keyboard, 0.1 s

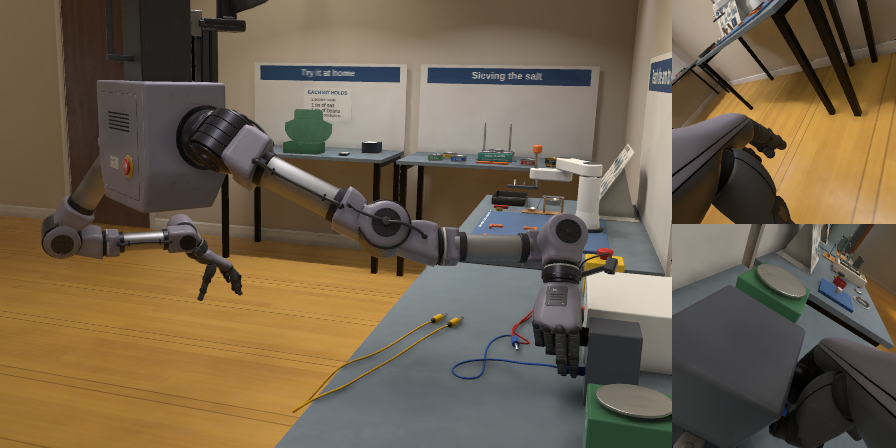R 402 469 1134, 12 99 3, -37 8 -93, 9, tips 13 34 125, 22 59 126, 5 57 125, -12 43 55, -28 40 51. L -322 613 1970, 0 100 0, -82 0 -57, 96, tips 15 12 123, 26 -105 124, 5 -106 125, -16 -106 122, -40 -102 103. Base. Camera 1301, 0 20 98, 100 -2 0

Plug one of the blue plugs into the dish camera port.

R> a1
